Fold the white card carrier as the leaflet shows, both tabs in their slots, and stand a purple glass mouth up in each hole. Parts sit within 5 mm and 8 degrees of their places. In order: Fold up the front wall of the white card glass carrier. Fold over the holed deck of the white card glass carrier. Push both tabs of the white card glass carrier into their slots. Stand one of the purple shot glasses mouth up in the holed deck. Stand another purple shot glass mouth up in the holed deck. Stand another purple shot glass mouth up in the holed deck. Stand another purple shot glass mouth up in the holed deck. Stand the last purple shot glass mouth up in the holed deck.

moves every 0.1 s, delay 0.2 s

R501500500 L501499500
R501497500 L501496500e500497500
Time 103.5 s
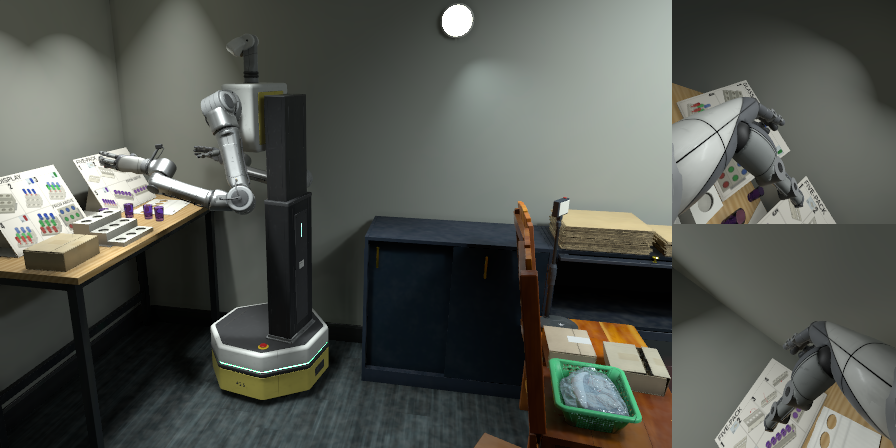C516 R325601913408490462464488592104t509490633i525612635m507613635r489613631e457627874 L279585780435490575575507566104t509510633i525388635m507387635r489387631e410622744

R501490501e500491500 L501490501e500491500
R501481501e500483501 L501481501e500484501
R501475501e500479502 L501475501e499481504
R501474500e500478502 L501473500e499481506
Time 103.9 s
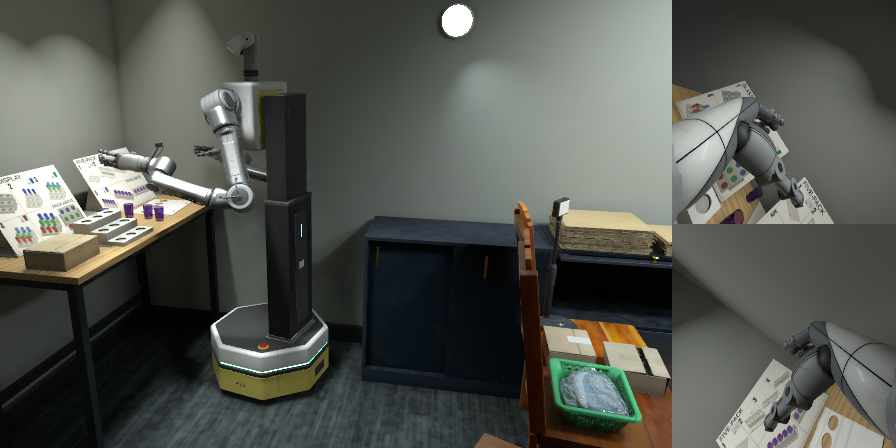C516 R325598913408490462464488592104t509490633i525612635m507613635r489613631e457626874 L279582780435490575575507566104t509510633i525388635m507387635r489387631e410620744

R501476500e500479501 L501475501e499480504
R501478500e500479500 L501477501e500479501
R501480500e500478499 L501480500e501477496
R501487500e500480497 L501487500e502477491
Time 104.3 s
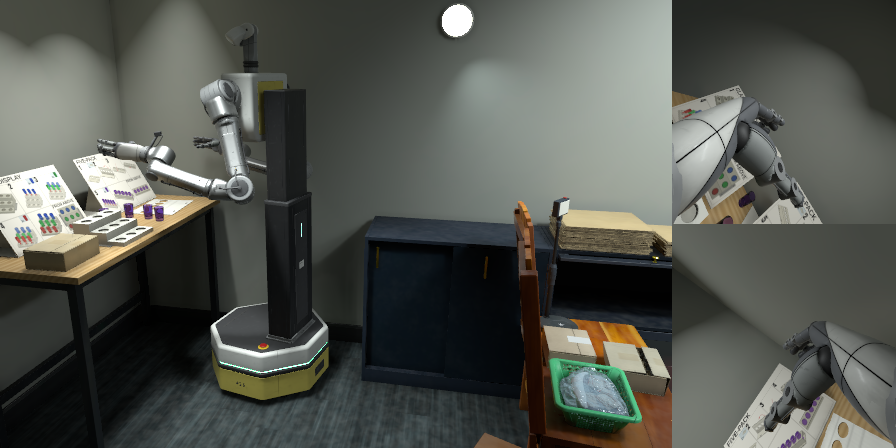C516 R325588913408491463464489592104t509490633i525612635m507613635r489613631e457617875 L279572780435490575575507566104t509510633i525388635m507387635r489387631e410612746

Le502487493
hold
hold
hold
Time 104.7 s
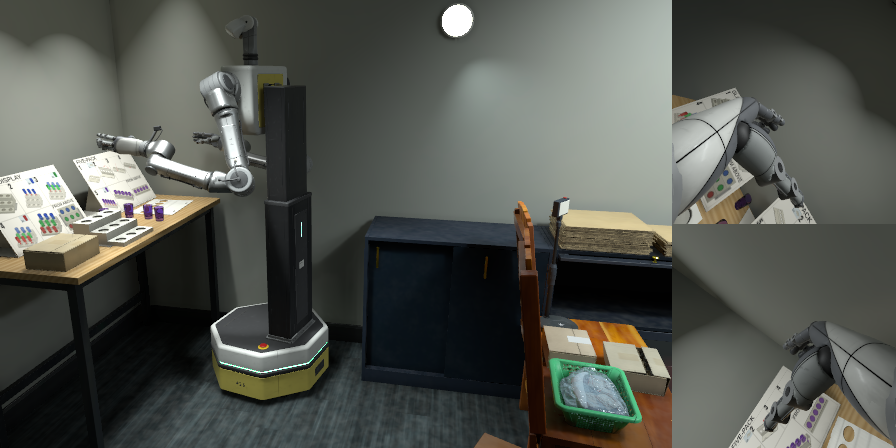C516 R325584913408491462464488592104t509490633i525612635m507613635r489613631e457609874 L279568780435490575575507566104t509510633i525388635m507387635r489387631e410604744

hold
B500503498
B500512491
B499526480
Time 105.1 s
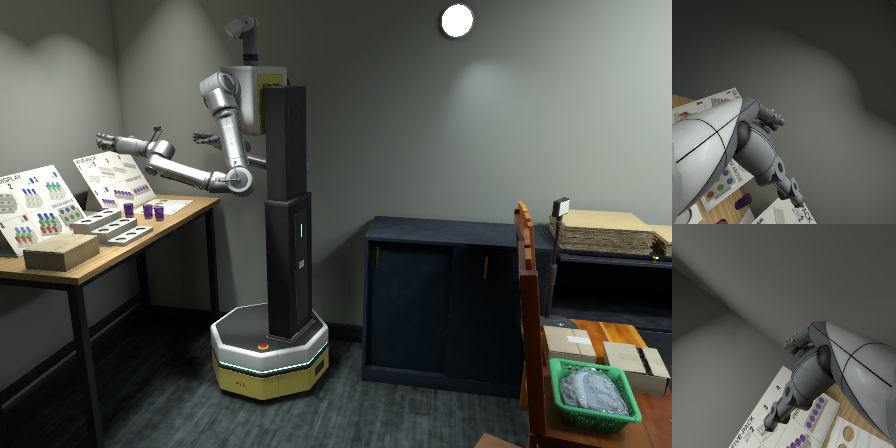C516 R325584913408490463464488592104t509490633i525612635m507613635r489613631e457610874 L279567780435490575575507566104t509510633i525388635m507387635r489387631e410604744

R499499497 B499540470
B499551462
B500557458
B500558457
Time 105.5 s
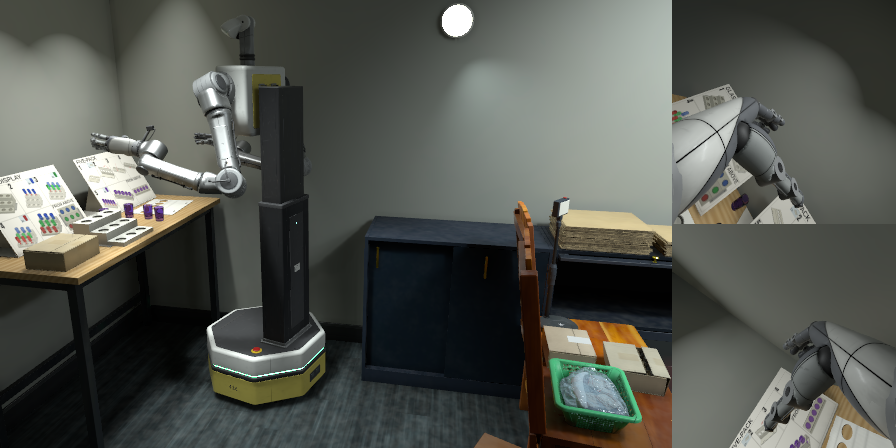C516 R326584909406490469470489595104t509490633i525612635m507613635r489613631e455610863 L272567778440490579579507561104t509510633i525388635m507387635r489387631e402604735

B499554460
B499547465
B499535474
B500521484
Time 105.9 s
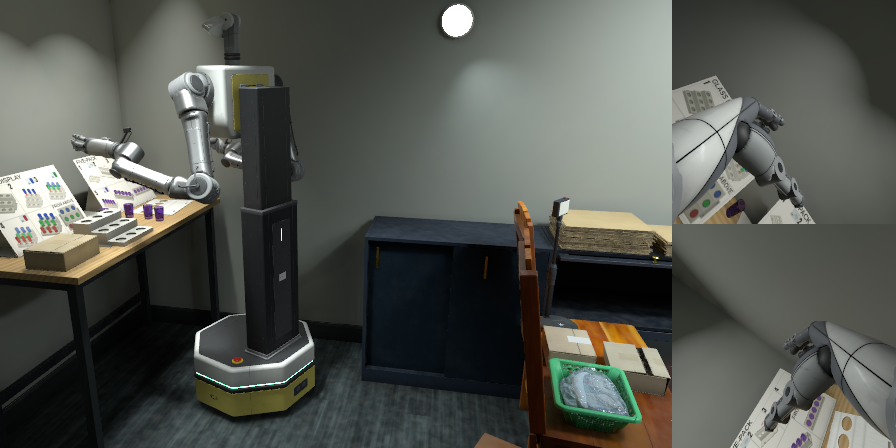C516 R326584896402491480481488598104t509490633i525612635m507613635r489613631e450610837 L257568773450490586586507551104t509510633i525388635m507387635r489387631e382604716

hold
hold
hold
hold
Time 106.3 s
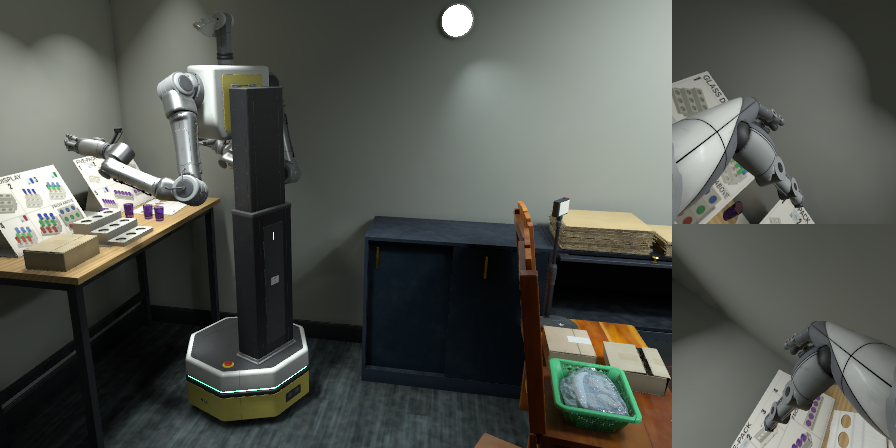C516 R327584894402491484485488598104t509490633i525612635m507613635r489613631e447610826 L253568773453490588588507548104t509510633i525388635m507387635r489387631e372604710

hold
hold
hold
hold
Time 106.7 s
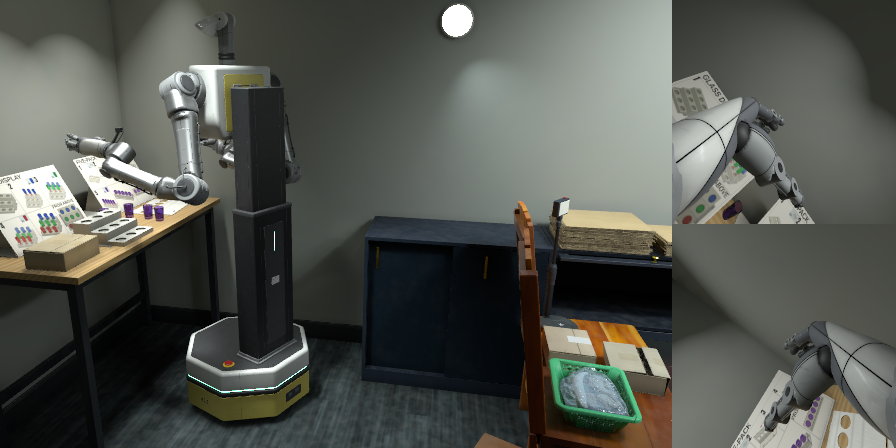C516 R327584894402490484485488598104t509490633i525612635m507613635r489613631e447610826 L253567774453490588588507548104t509510633i525388635m507387635r489387631e372604709

hold
Ri499500500m500495500r500499500
Ri496500500m499469495r499481501
Ri494500500m499443473r499449488
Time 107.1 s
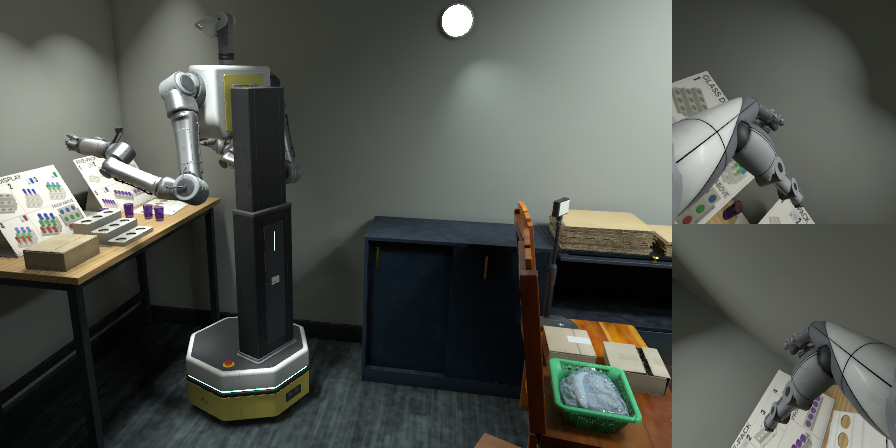C516 R327584894402490484485488598104t509490633i525612635m507613635r489613631e447610826 L253567774453490588588507548104t509510633i525388635m507387635r489387631e372604709

Ri493500499m500446455r500435456
Rm501470454r501455447
Rm501491477r502484460
Rm501497492r501498484
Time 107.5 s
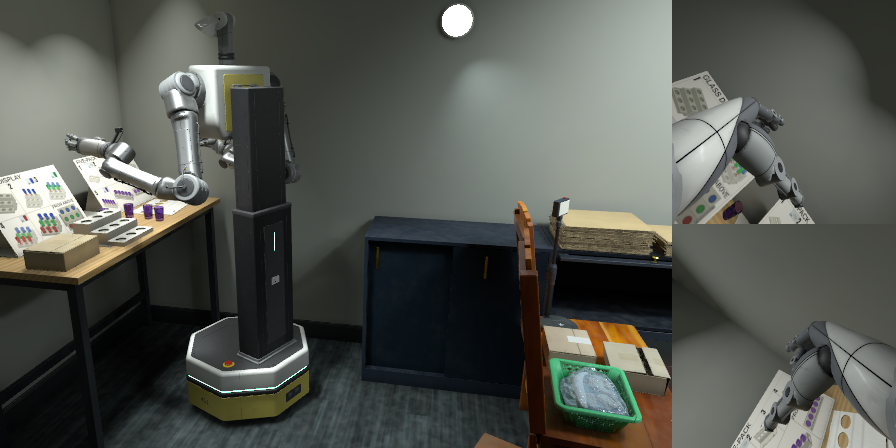C516 R327584894402490484485488598074t509490633i518609635m506551599r488549602e447610826 L253567774453490588588507548104t509510633i525388635m507387635r489387631e372604709

Rm500499496r501499493
Rr500501495
R498501501500500499500
R491506503501500497500
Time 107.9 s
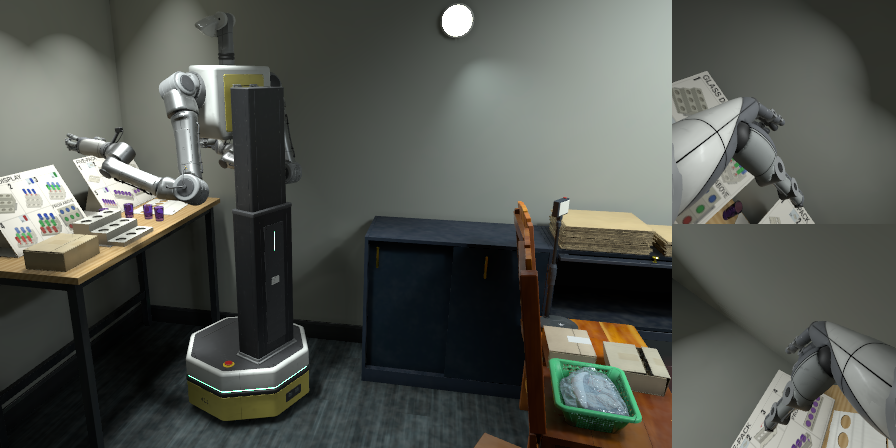C516 R327584894402490484485488598071t509490633i516608636m507546582r489542574e447610826 L253567774453490588588507548104t509510633i525388635m507387635r489387631e372604710

R481513505503499493500
R470520506505498488500e483508524
R459527507507497483500e475510531
R449532504510494479500e468510538
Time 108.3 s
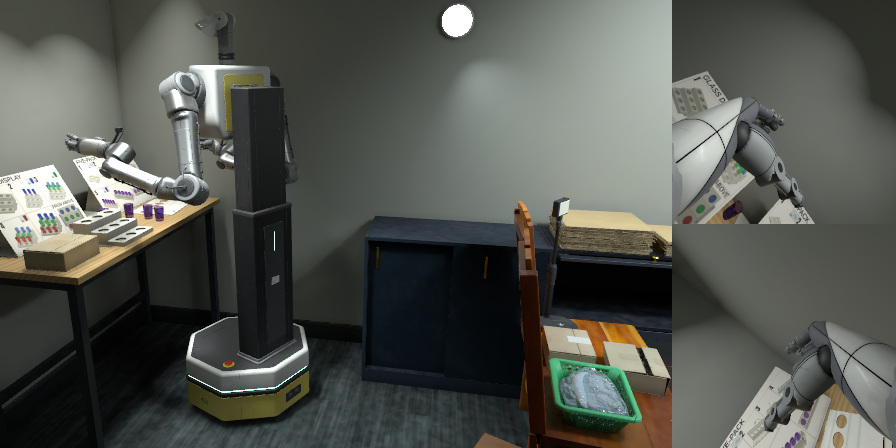C516 R321588895401498483484486598071t509490633i516608636m507547581r489544572e444611830 L253567774453490588588507548104t509510633i525388635m507387635r489387631e372604710

R443537501513491474500e463508546
R440540497517486470500e457505551
R442540494520482467500e452500555
R446538491523478466500e449495556
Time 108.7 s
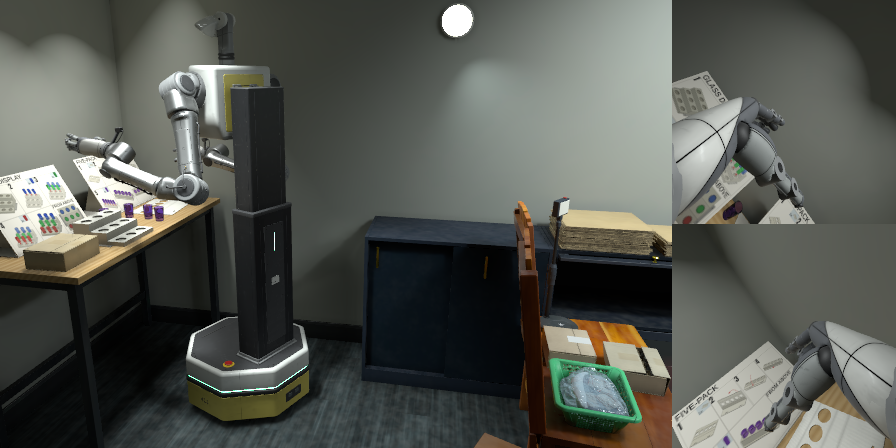C516 R299604895408531476468478592071t509490633i516608636m507547581r489544572e431615845 L253567774453490588588507548104t509510633i525388635m507387635r489387631e372604710

R454534491525474466500e446489556
R463528492526470466500e446483554
R474520496526468468500e447477551
R483511500525467471500e450474546
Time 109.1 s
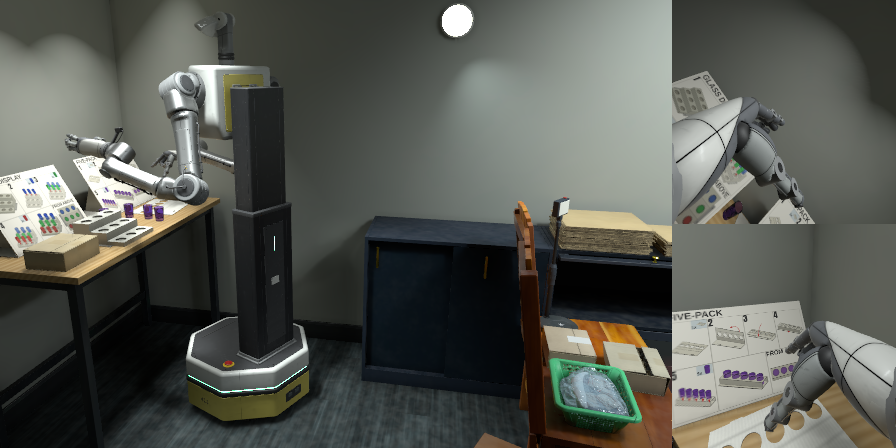C516 R278622891444577470429474565071t509490633i516608636m507547581r489544572e410613866 L253568774453490588588507548104t509510633i525388635m507387635r489387631e372604710

R490504503522468474500e455472540
R496498506518472478500e461472533
R499494508514476482500e468475526
R501492508511481487500e475479519
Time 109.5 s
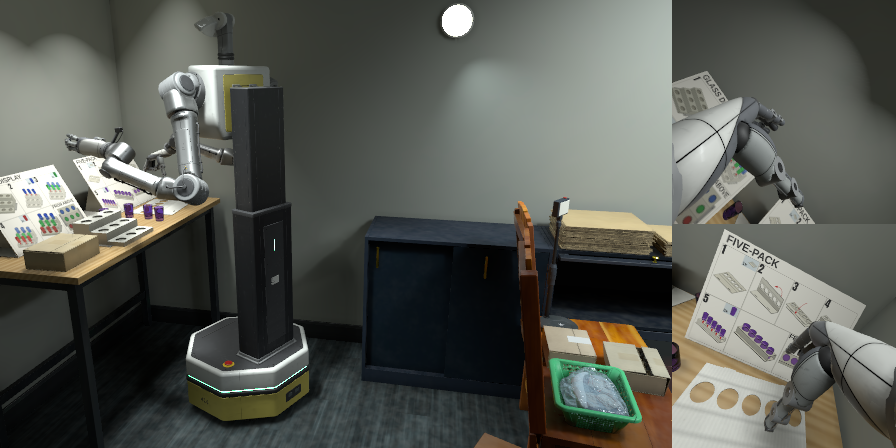C516 R273628892490598486402492519071t509490633i516608636m507547581r489544572e389604884 L253567774453490588588507548104t509510633i525388635m507387635r489387631e372604709

R502493506507487491500e483485512
R502495503503493495500
hold
R501499500
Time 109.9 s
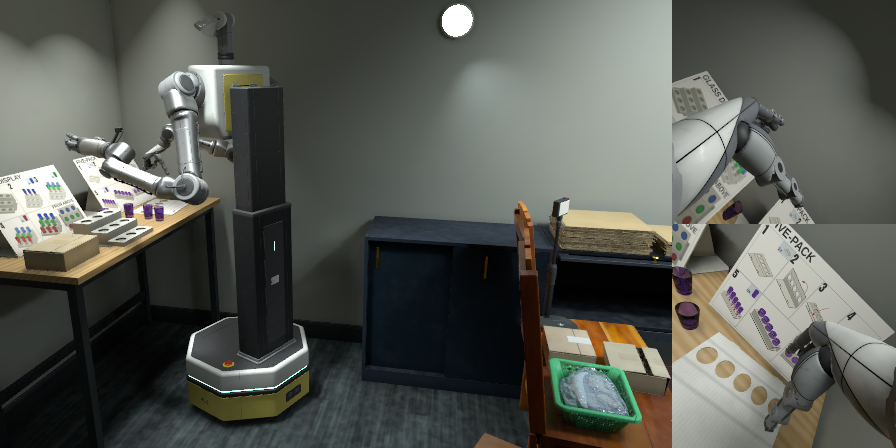C516 R273626895508600500400508495071t509490633i516608636m507547581r489544572e379595892 L253567774453490588588507548104t509510633i525388635m507387635r489387631e372604709

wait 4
R502498500
hold
hold
hold
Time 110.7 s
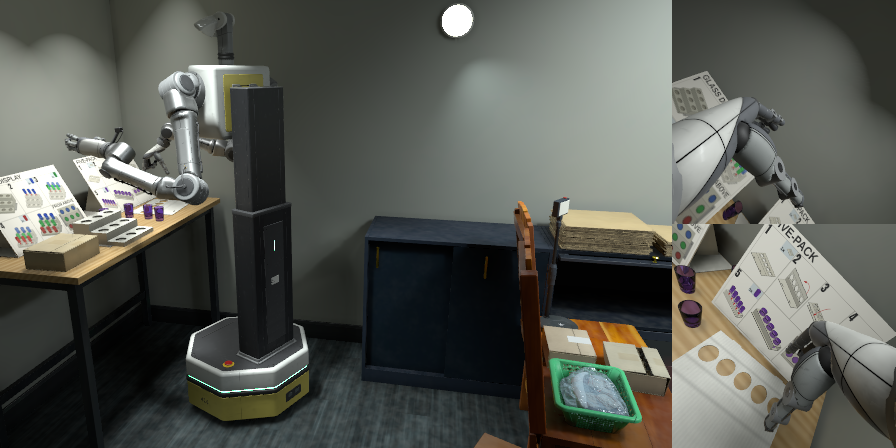C516 R274626895509600500401509494071t509490633i516608636m507547581r489544572e378594893 L253567774453490588588507548104t509510633i525388635m507387635r489387631e372604709

hold
L501497502504501499500
L501493504510502498500
L502489508517503497500
L502486510524504495500
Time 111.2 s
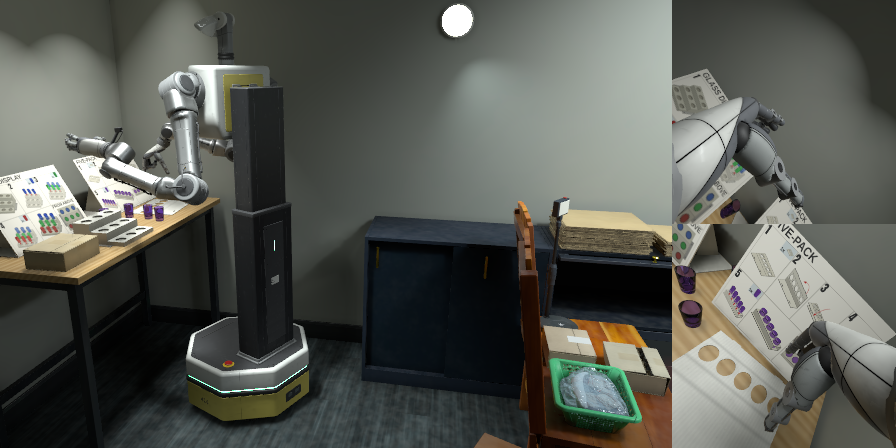C516 R274626895509600500401509494071t509490633i516608636m507547581r489544572e378594893 L253567774454487588588504547104t509510633i525388635m507387635r489387631e372604709

L500483511532506493500e490507512
L499481512539507491500e486507511
L497482511545509488500e485509515
L496484509551511485500e485511521
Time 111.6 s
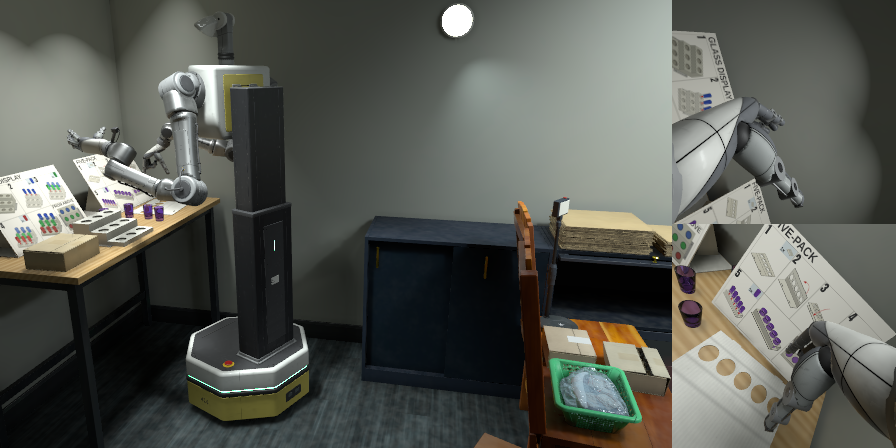C516 R274626896509600500401509494071t509490633i516608636m507547581r489544572e378594893 L252559778458457580591480537104t509510633i525388635m507387635r489387631e370606713

L493490510556512483500e484511524
L490498512560513480500e483510526
L488509515563514477500e482509528
L487520520565515473500e482509530
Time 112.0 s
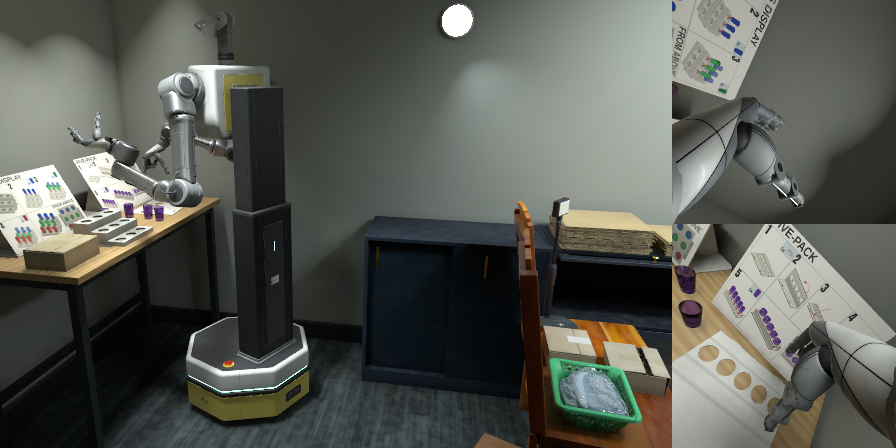C516 R274625895509600500401509494071t509490633i516608636m507547581r489544572e378595893 L249553780454419536585448493104t509510633i525388635m507387635r489387631e363610720

L487531529566515470500e481508531
L491541541566515467500e480507532
L497549553564513464500e479505532
L507554564561512461500e479504532
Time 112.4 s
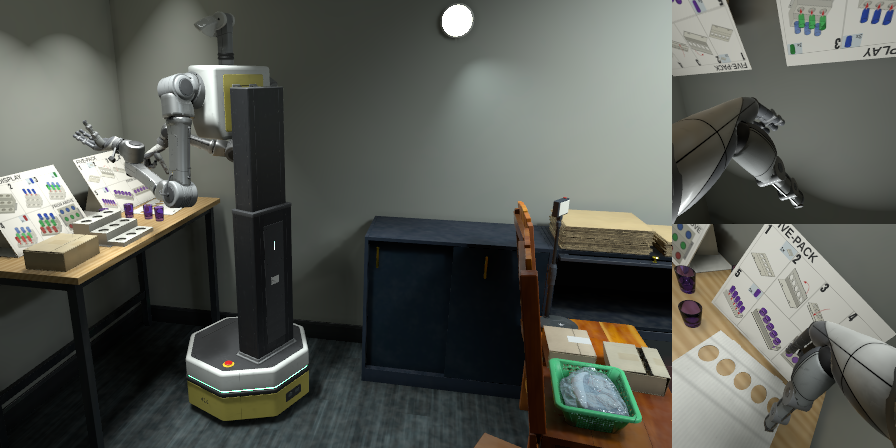C516 R274626896509600500401509494071t509490633i516608636m507547581r489544572e378594893 L242563788425438475557460428104t509510633i525388635m507387635r489387631e355613731

L518556573557509459500e479502531
L531555578552507457500e479501531
L543551580546504455500e480499530
L553547577539502455500e481498530
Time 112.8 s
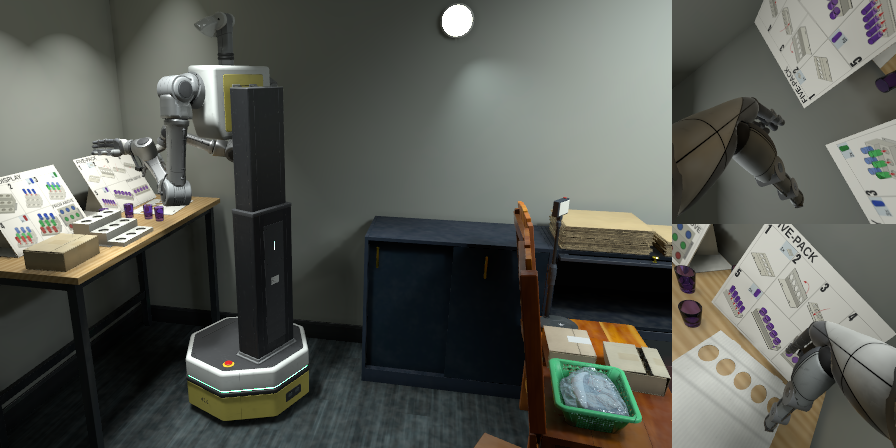C516 R274626896509600500401509494071t509490633i516608636m507547581r489544572e378595893 L244590816408517466536513408104t509510633i525388635m506387635r489387631e347615744

L561542571532499456500e482497528
L566537562526497458500e483497526
L567531552519495461500e484496525
L566527542513494465500e485495524
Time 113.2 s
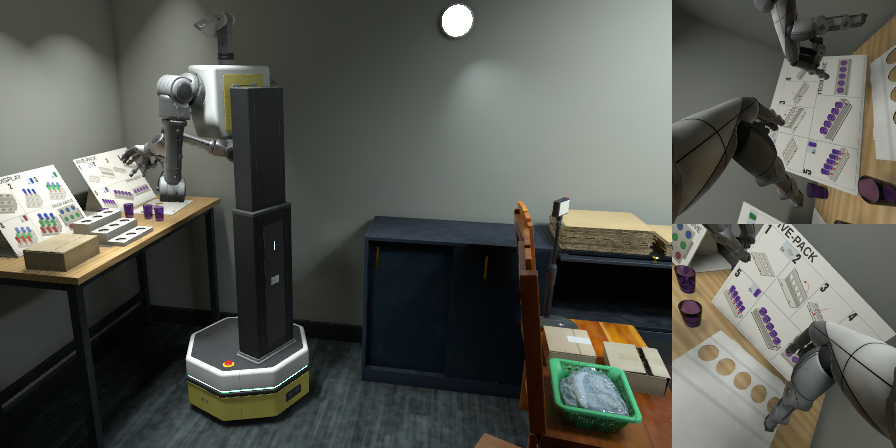C516 R274626896509600500401509494071t509490633i516608636m507547581r489544572e378594893 L268613849439579494553534422104t509510633i525388635m506387635r489387631e340615756

L562523532508493469500e487495522
L556519523504492474500e489495519
L548515515501493478500e490495517
L540512509499493483500e491495514
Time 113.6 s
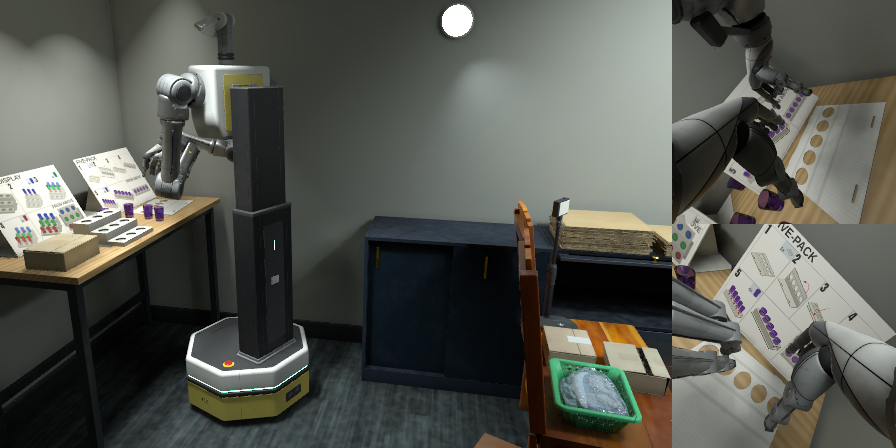C516 R274626896509600500401509494071t509490633i516608636m507547581r489544572e378595893 L296625867482598505573517434104t509510633i525388635m506387635r489387631e335613766

L532510505498494487500e493496512
L524507503498495490500e495497510
L516504501499497493500e496498507
L508501500e497498504
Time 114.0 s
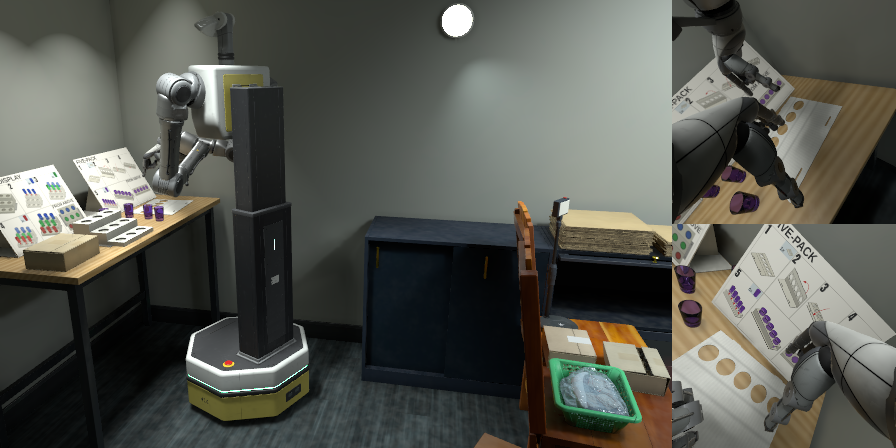C516 R274626896509600500401509494071t509490633i516608636m507547581r489544572e378594893 L313631871504600504581499441104t509510633i525388635m506387635r489387631e332611771

L503499499500500499500e498499502
hold
L500499499
hold
hold
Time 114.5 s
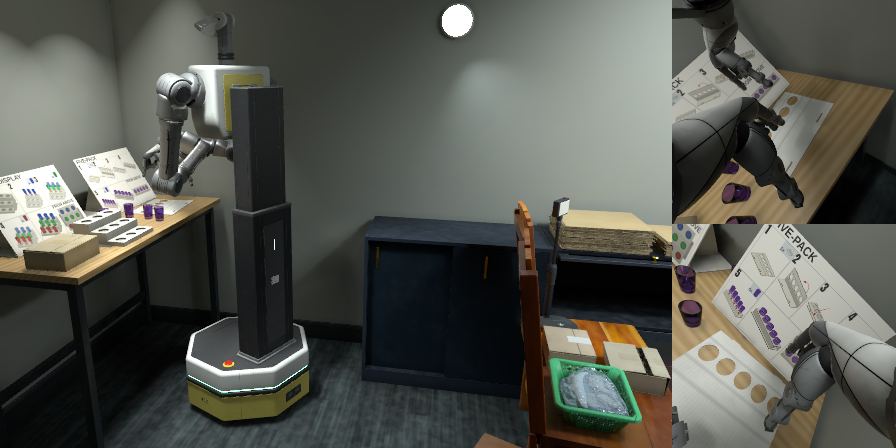C516 R274626896509600500401509494071t509490633i516608636m507547581r489544572e378595893 L317632872508600503582495443104t509510633i525388635m506387635r489387631e331611773

hold
L500499498
hold
hold
L501499499
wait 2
Lt501494502i500496498m500499500
Lt505469505i501488495m500487498r499495499
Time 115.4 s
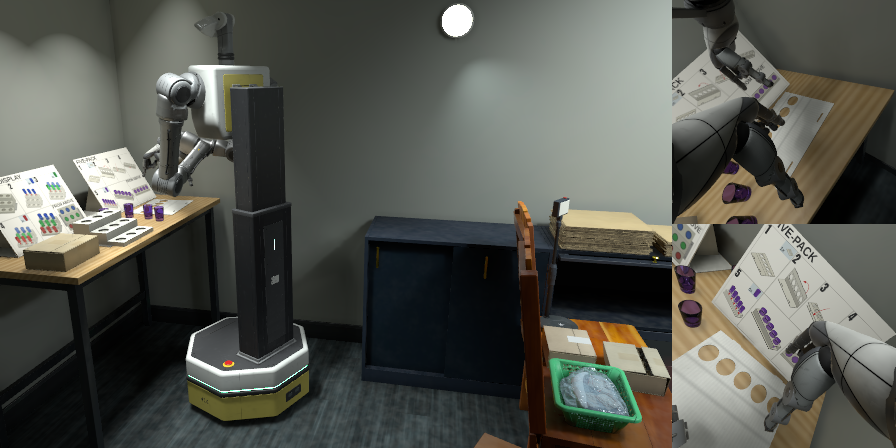C516 R274626896509600500401509494071t509490633i516608636m507547581r489544572e378595893 L317632872508600503582495443104t509510633i525388635m506387635r489387631e331611773

Lt511431499i502472484m499470493r497481493
Lt518406476i503467477m499459483r495474488
Lt517418463i503471474m498467482r494467479
Lm499479484r496480485
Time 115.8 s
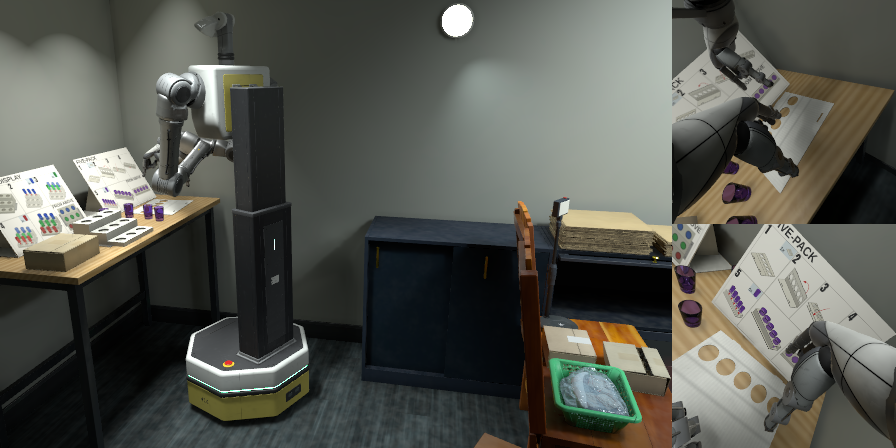C516 R274626896509600500401509494071t509490633i516608636m507547581r489544572e378595893 L317632872508600503582495443079t516462637i526368625m506364631r487374627e331611773

Li501492491m499490490r498489491
Li501497496r499494494
Rt501503501i500502500 Li501497496
R501507499t501506501i500499500 L500507499i501497496m500499499
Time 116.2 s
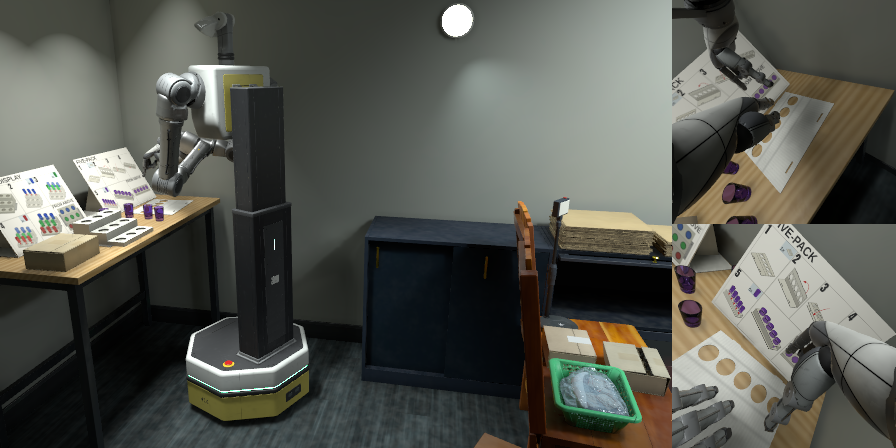C516 R274626896509600500401509494071t509490633i516608636m507547581r489544572e378595893 L317632872508600503582495443038t530397602i528348609m505336612r482347609e331611773

R501517499t502509501i500495500 L501519499i500497496
R501527499t502510500i500491500 L501529499i500497496
R501532498t502510500i500490500 L501534498
R501530498501500501500t502509498i500490497e505503498 L501532498
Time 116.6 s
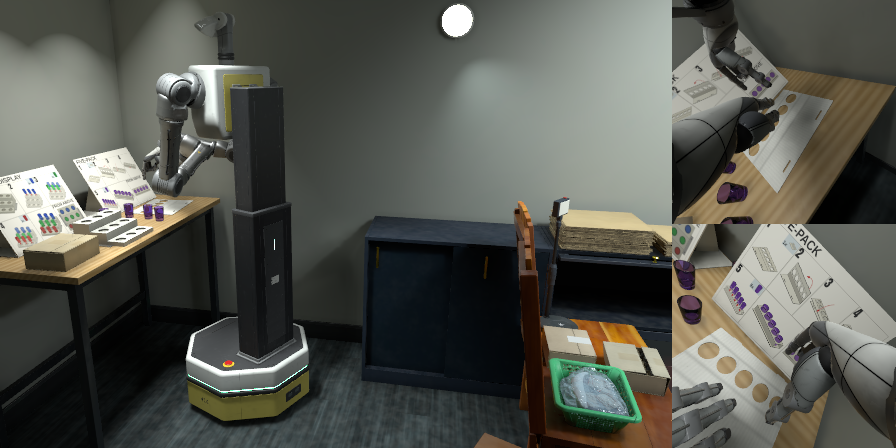C516 R274630896509600500401509494061t510498634i517604636m507547581r489544572e379595892 L317637872508600503582495443038t530396601i529348609m504334610r481344606e331611772

R501524499t502509495i500490494e505499506 L501526498500500500500
R501515500t502510491i499490491e503497507 L500516499
Rt503510490i500491491
Rt501504495i500496495
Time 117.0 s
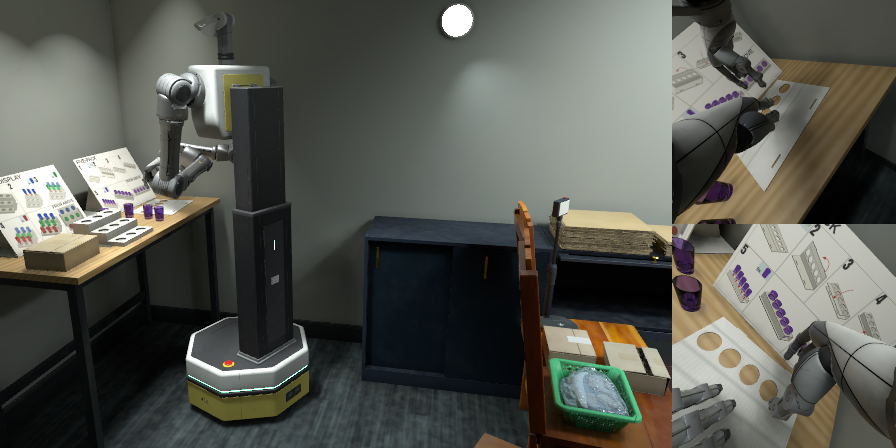C516 R274642896509600501401509494041t512511631i517589631m507547581r489544572e381596892 L317650871508600502582494443038t530396601i528348609m504334610r481344606e333612768

Rt501502497i501496497
Rt500501499i500498499
hold
Rt501503500
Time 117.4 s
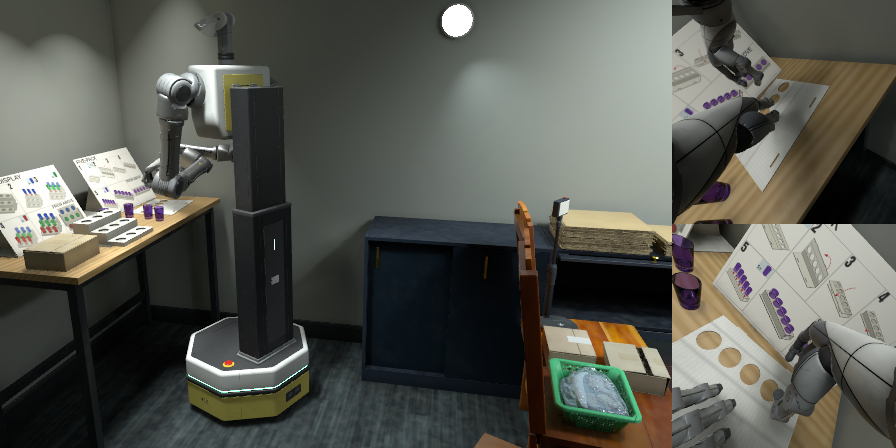C516 R274643896508600501401508494030t514518623i517582624m507547581r489544572e382596893 L317650871508600502582495443038t530396601i528348609m504334610r481344606e333612768

Rt500502501i501496499m500500499r500500499
Rt500499501i500499500r500499500
Rt500499500
Rt500501499i499502501
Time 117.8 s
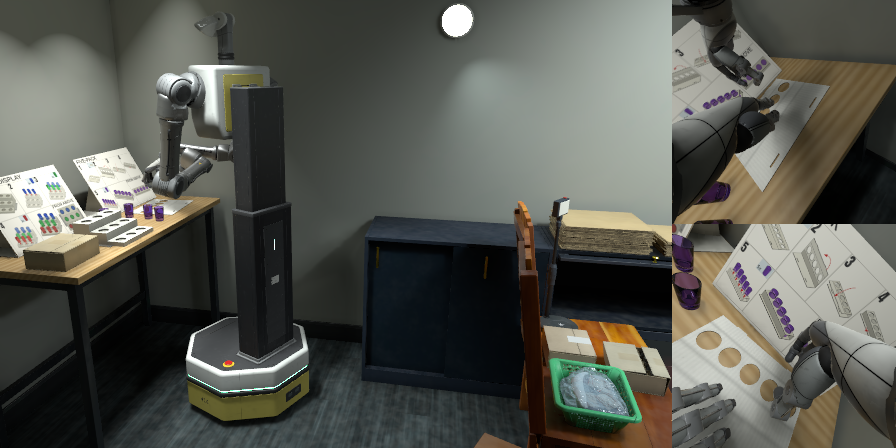C516 R274643896508600501401508494026t515520623i517579623m507547580r489544571e382596893 L317650871508600502582495443038t530396601i528348609m504334610r481344606e333612768

Ri500501500
hold
R500499498
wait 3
R499501500500500498500 L496513505
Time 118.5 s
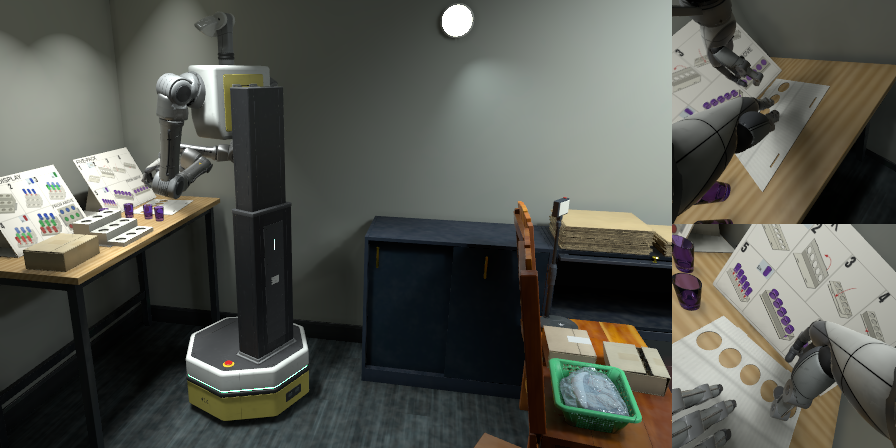C516 R274643895508600501401508494027t515520622i517580623m507547580r489543572e381596892 L317650871508600502582495443038t530396601i528348609m504334610r481344606e333612768

R498504500500501496500 L491527511e493497509
R497506500500501494500 L488535514e491496512
R497508500500500494500 L488534513
R496508499500500493500e483490502 L494530506
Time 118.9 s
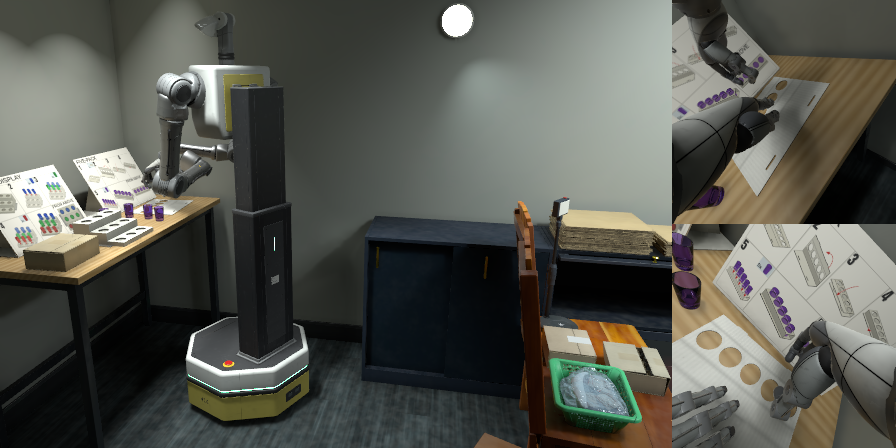C516 R273644896511599501401511495027t515520622i517580623m507547580r489543572e380595892 L315656874508600502582494443038t530396601i528348609m504334610r481344606e332612770

R497508499501500493500e481487504 L500524500
R497507499501500493500e481486504 L504521496
R497507500500500493500e481486503 L505521495
R496507501500500494500e482488500 L511518495i500499498r500501501
